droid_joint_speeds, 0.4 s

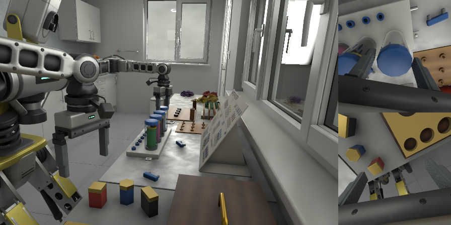R joints 129 58 -125 123 -74 79 -106, 361 -240 181, 0 0 -100, -30 -95 0, 110. L joints 113 78 -115 88 95 -88 163, 413 482 146, 0 0 -100, 44 90 0, 69. Torso joints 326. Base. Camera 616 -694 420, -14 96 -24, 99 15 3

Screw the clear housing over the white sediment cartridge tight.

[0.00, 0.00, 0.00, 0.00, 0.00, 0.00, 0.00, 0.00, 0.00, 0.00, 0.00, -0.01, 0.00, 0.00, 0.01, 0.78, 0.000, 0.000, 0.000, 0.000]
